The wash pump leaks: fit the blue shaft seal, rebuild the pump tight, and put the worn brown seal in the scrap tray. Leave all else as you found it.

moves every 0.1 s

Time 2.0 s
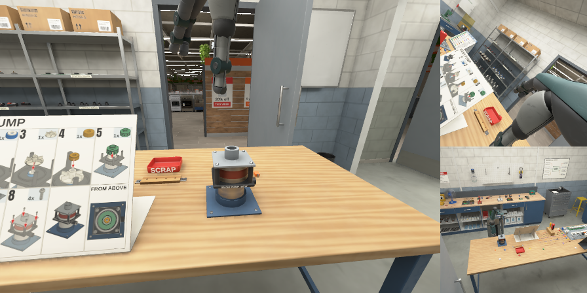C519 R492491310467588535446452569096t515488623i521606624m504606625e547543251 E496519

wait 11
E507506
E529527
E561558
E593588
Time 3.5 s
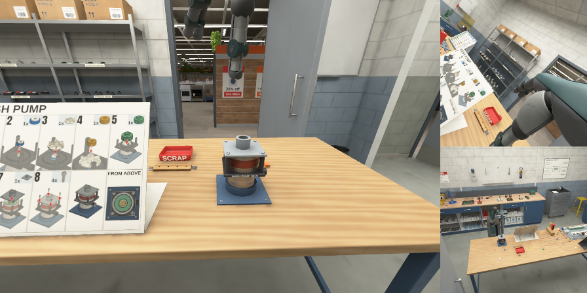C524 R500488310470588538453452574096t515488623i521606624m504606625e549541247 E501524

E613607
E615609
E598593
E566562
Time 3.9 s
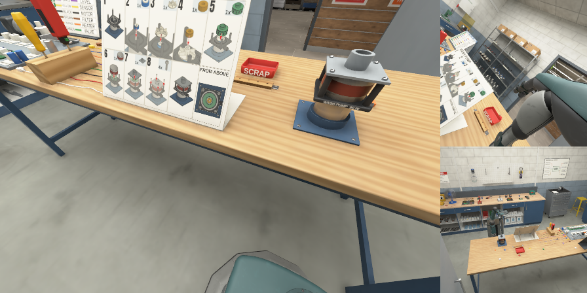C550 R538479305490588547491452587096t515488623i521606624m504606625e553531227 E528550

hold
hold
hold
hold
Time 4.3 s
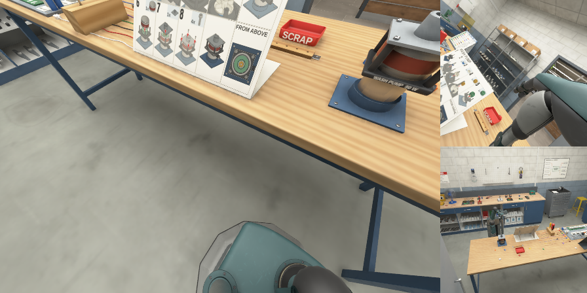C556 R546476302496588548502452588096t515488623i521606624m504606625e553528222 E535556

hold
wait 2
R500499500e500498497
R500496500e500495497
R500492500e500492498
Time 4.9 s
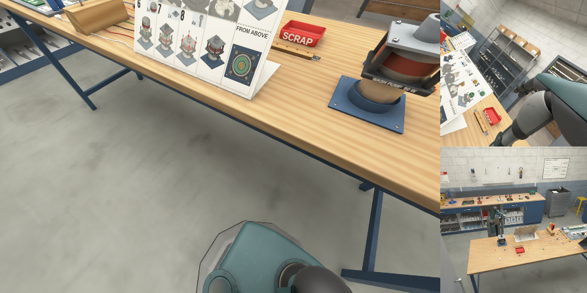C556 R546477302496588548502452588096t515488623i521606624m504606625e553529221 E535556

R500490500e500489499
R500486500e500486499
R500483500e500482499
R500480500e500480500
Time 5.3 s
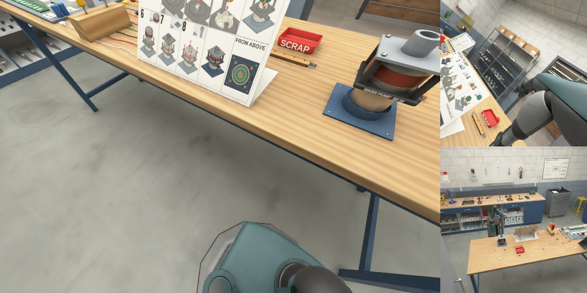C556 R546477302496588548502452588096t515488623i521606624m504606625e553530221 E535556

R500477500e500479504
R500474500e500478510
R500474500e500478511
R500477500e500479504
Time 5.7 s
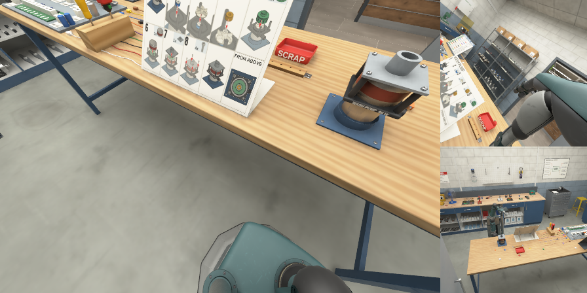C556 R546475302496588548502452588096t515488623i521606624m504606625e552529225 E535556

R500478500e500479501
R500479500e500479499
R500479500e500479500
R500479500e500479500
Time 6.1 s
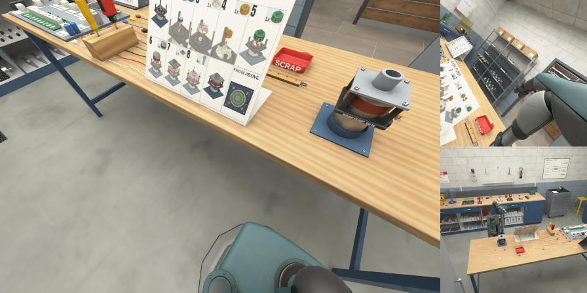C556 R546475302496588548502452588096t515488623i521606624m504606625e552529225 E535556

R500480500e500479498
R500479500e500479500
R500479500e500479499
R500478500e500479501
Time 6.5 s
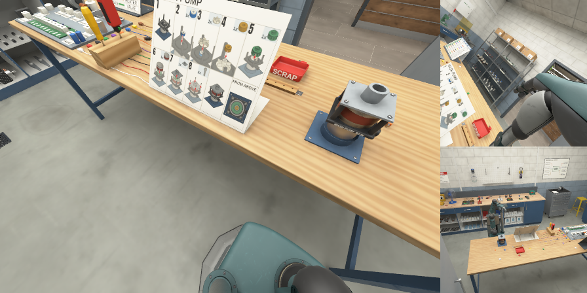C556 R546475302496588548502452588096t515488623i521606624m504606625e552529225 E535556

R500479500e500479500
R500479500e500479499
R500480500e500479497
R500478500e500479501
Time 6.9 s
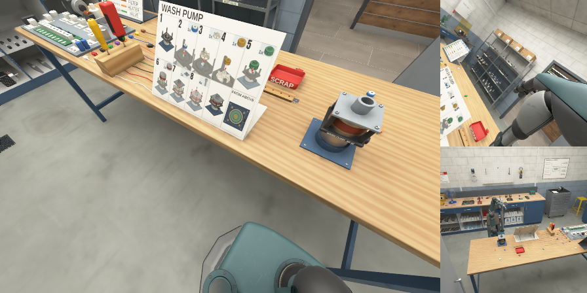C556 R546475302496588548502452588096t515488623i521606624m504606625e552529225 E535556

R500478500e500479501
R500479500e500479499
R501480500e500479498
R501480500e500479498
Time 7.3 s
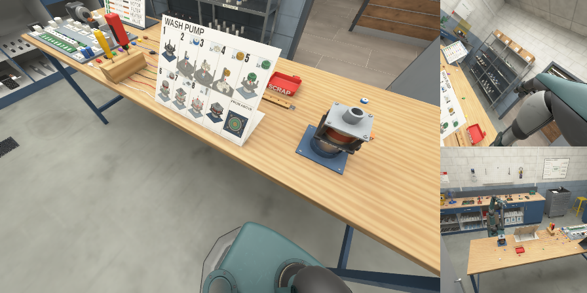C556 R547475302496588548502452588096t515488623i521606624m504606625e552529225 E535556

R500478500e500479502
R500478499e500479502
R500479500e500479500
R500480500e500479497
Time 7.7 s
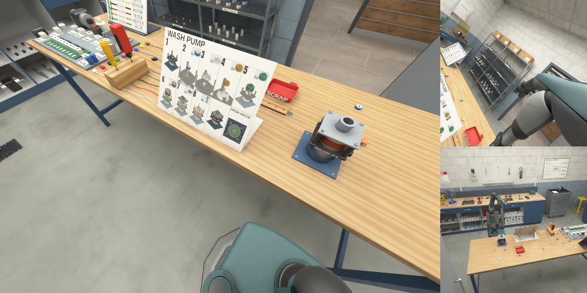C556 R547475302496588548502452588096t515488623i521606624m504606625e552529225 E535556

R500479500e500479499
R500479500e500479498
R500479500e500479499
R500478500e500479500
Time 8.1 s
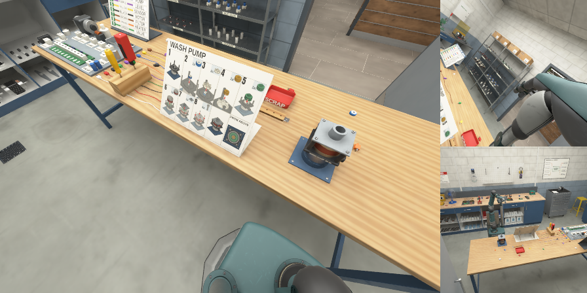C556 R546475302496588548502452588096t515488623i521606624m504606625e552529225 E535556

R500478500e500479500
R500478500e500478501
R500479500e500479499
R500479500e500479500
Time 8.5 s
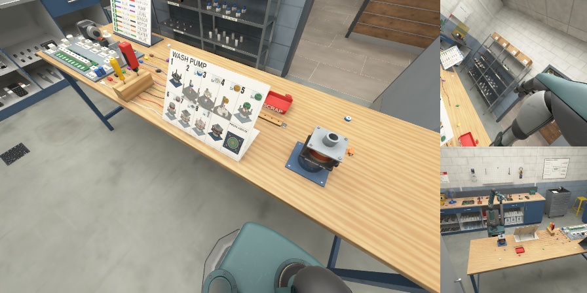C556 R546475302496588548502452588096t515488623i521606624m504606625e552529225 E535556

R500479500e500479500
R500479500e500479499
R500479500e500479498
R500478500e500479500
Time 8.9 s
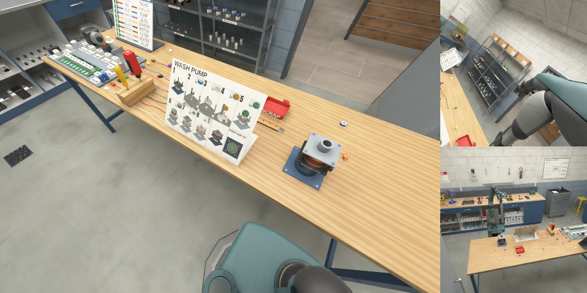C556 R546475302496588548502452588096t515488623i521606624m504606625e552529225 E535556

R500478500e500479500
R500480500e500479495
R500484500e500479487
R501487499e500483488
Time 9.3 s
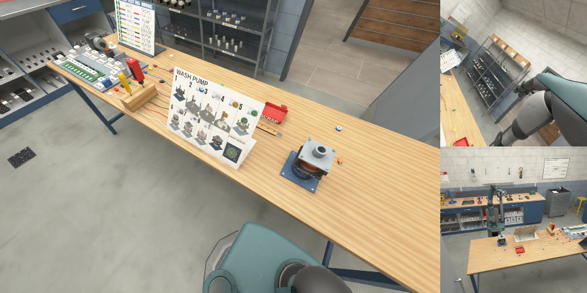C556 R546477302496588548502452588096t515488623i521606624m504606625e553529222 E535556

R501490499e500489495
R500494500e500494500
R500497501e500497501
hold
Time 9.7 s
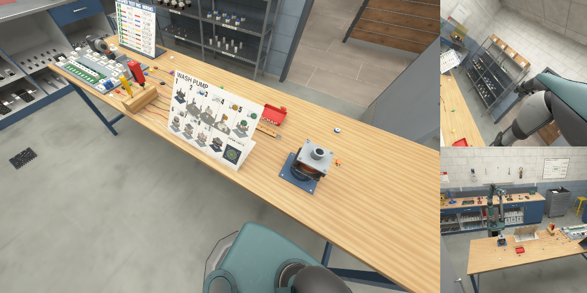C556 R547477302496588548502452588096t515488623i521606624m504606625e553529221 E535556

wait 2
R500499500
R500496500e500496501
R500491500e500491500
R500486500e500486499
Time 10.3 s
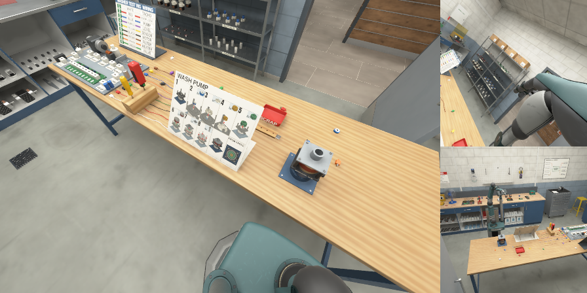C556 R547477302496588548502452588096t515488623i521606624m504606625e553528221 E535556

R500482500e500482499
R500477500e500479503
R500474500e500477510
R500473500e500477512
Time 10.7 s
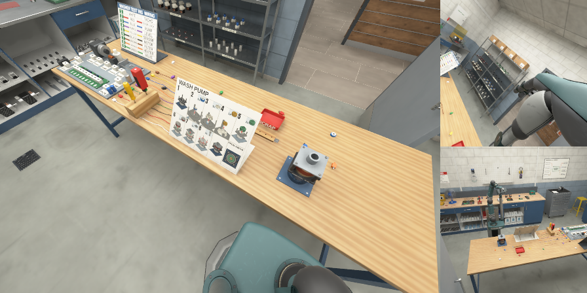C556 R546476302496588548502452588096t515488623i521606624m504606625e552528223 E535556

R500476500e500478505
R500478500e500478499
R500477499e500478501
R500478500e500479499
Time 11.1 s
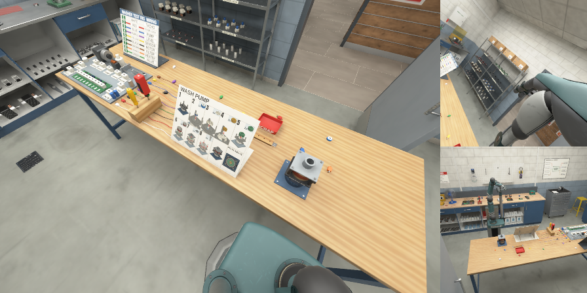C556 R546475302496588548502452588096t515488623i521606624m504606625e552528225 E535556

R500479501e500479499
R500478500e500479502
R500478499e500479501
R500478500e500479500
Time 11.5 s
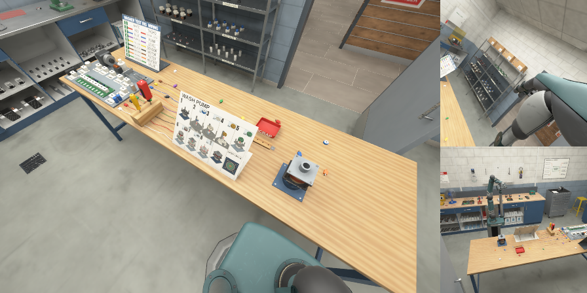C556 R546475302496588548502452588096t515488623i521606624m504606625e552528225 E535556

R500479500e500479497
R501479500e500478499
R501478500e500479501
R500478500e500479502
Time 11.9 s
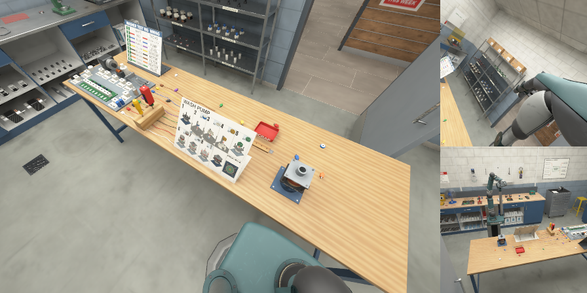C556 R547475302496588548502452588096t515488623i521606624m504606625e552528225 E535556

R500480500e500479498
R500479500e500479500
R500479499e500479499
R500479500e500479499
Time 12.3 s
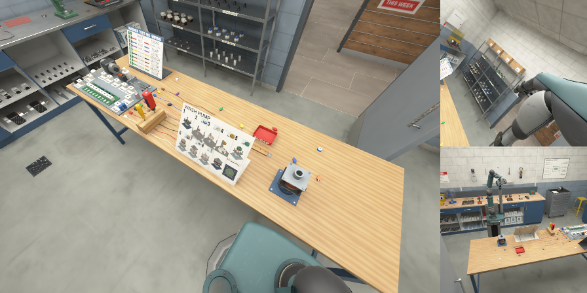C556 R546475302496588548502452588096t515488623i521606624m504606625e552528225 E535556

R500479500e500479500
R500479500e500479500
R500479500e500479499
R500481500e500479494
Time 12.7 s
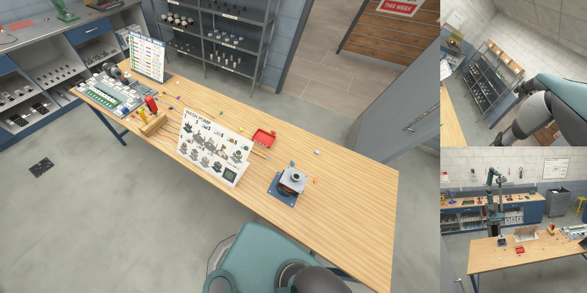C556 R546475302496588548502452588096t515488623i521606624m504606625e552528225 E535556

R500485500e500480485
R500490499e500486488
R500495499e500494496
Re500499502
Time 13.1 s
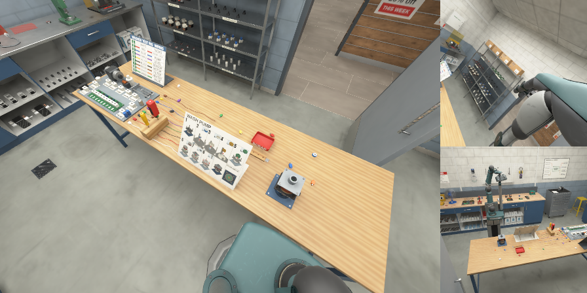C556 R546477302496588548502452588096t515488623i521606624m504606625e553529221 E535556

hold
hold
hold
B500500499
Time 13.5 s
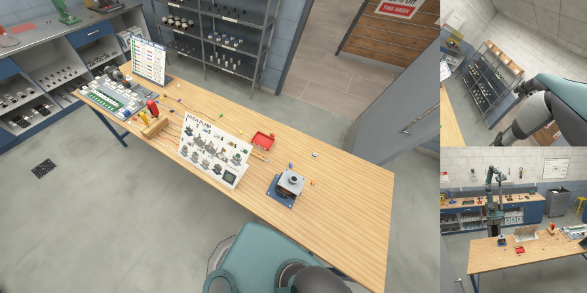C556 R546477302496588548502452588096t515488623i521606624m504606625e553529221 E535556

B500500495
B500500489
B500500481
R501499500 B500500473
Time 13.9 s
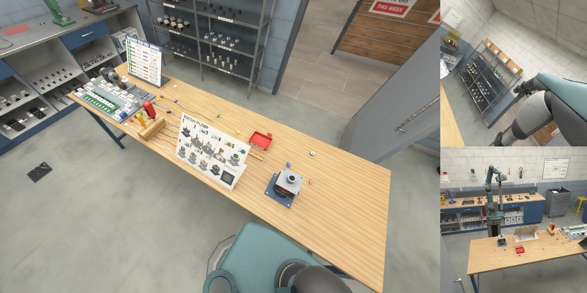C556 R546477302496588548502452588096t515488623i521606624m504606625e553529221 E535556

B500500466
R501500500 B500500459
B500500453
B500500447
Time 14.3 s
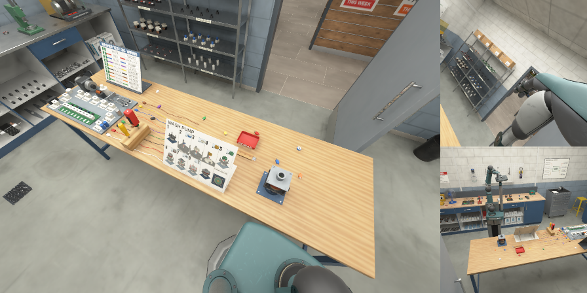C556 R547477302496588548502452588096t515488623i521606624m504606625e553529221 E535556

B500500441
B500500436
B500500431
B500500426
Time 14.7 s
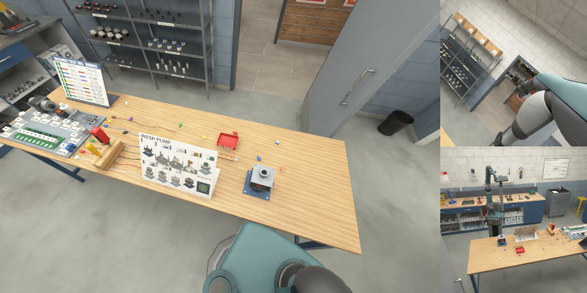C556 R547477302496588548502452588096t515488623i521606624m504606625e553529221 E535556

B500500423
R501500500 B500500420
B500500417
B500500416
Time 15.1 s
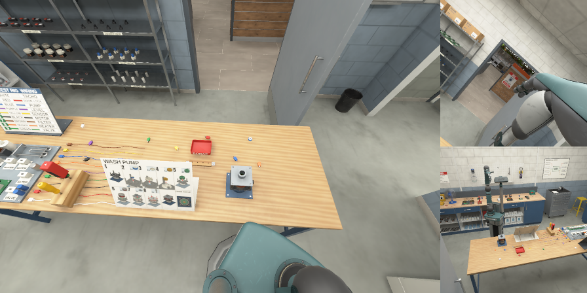C556 R547477302496588548502452588096t515488623i521606624m504606625e553529221 E535556

B500500415
B500500414
B500500413
B500500413
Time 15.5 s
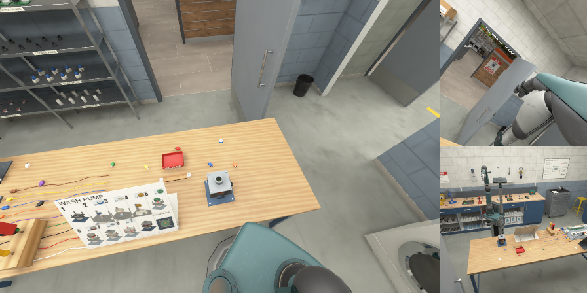C556 R547477302496588548502452588096t515488623i521606624m504606625e553529221 E535556

B500500415
B500500417
B500500420
B500500423
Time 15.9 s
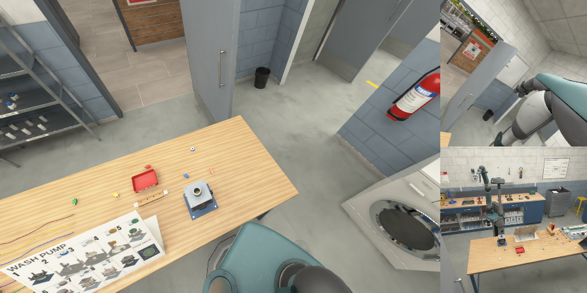C556 R547477302496588548502452588096t515488623i521606624m504606625e553529221 E535556

B500500427
B500500431
B500500436
B500500442
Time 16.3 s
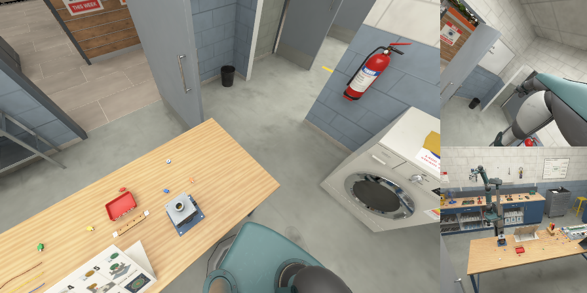C556 R547477302496588548502452588096t515488623i521606624m504606625e552529221 E535556

B500500447
B500500453
B500500460
B500500467
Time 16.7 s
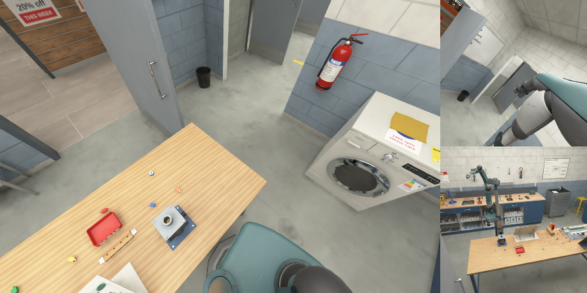C556 R547477302496588548502452588096t515488623i521606624m504606625e552529221 E535556

B500500474
B500500481
R500500500 B500500489
R499500500
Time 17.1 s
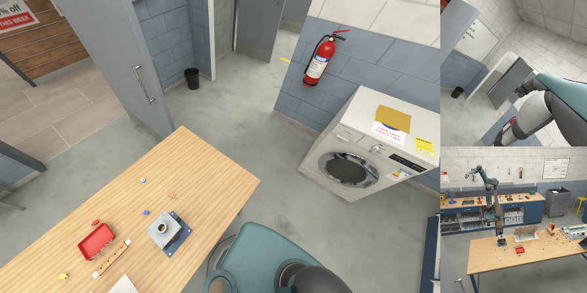C556 R547477302496588548502452588096t515488623i521606624m504606625e552529221 E535556

B495500499
B486500500
R499499498 B476500500
B466500501
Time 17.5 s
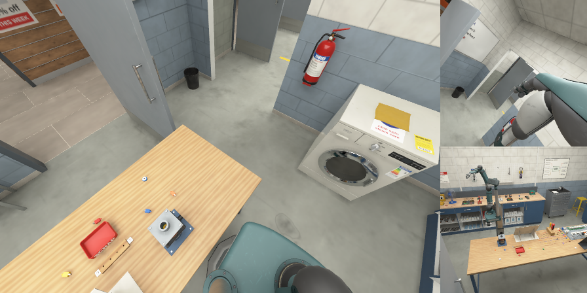C556 R546477302496588548502452588096t515488623i521606624m504606625e552529221 E535556

B458500500
B450500500
B444500500
B438500500
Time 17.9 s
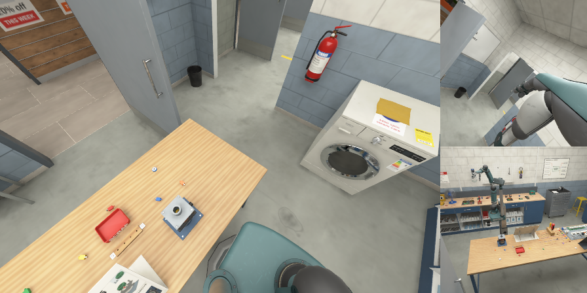C556 R546477302496588548502452588096t515488623i521606624m504606625e552529221 E535556

B434500500
B431500500
B429500500
B429500499
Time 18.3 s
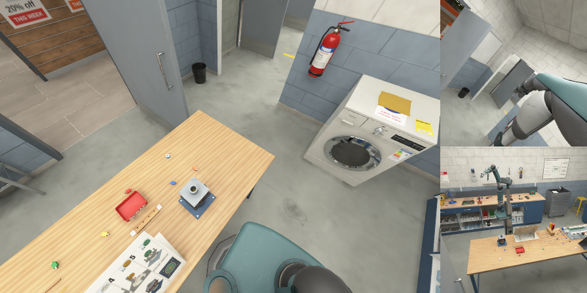C556 R546477302496588548502452588096t515488623i521606624m504606625e553529221 E535556

B430500499
B432500500
B436500500
B441500500
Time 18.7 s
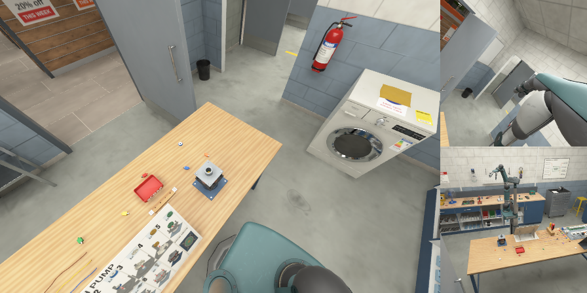C556 R547477302496588548502452588096t515488623i521606624m504606625e551529219 E535556

B448500500
B454500500
B462500500
B472500500
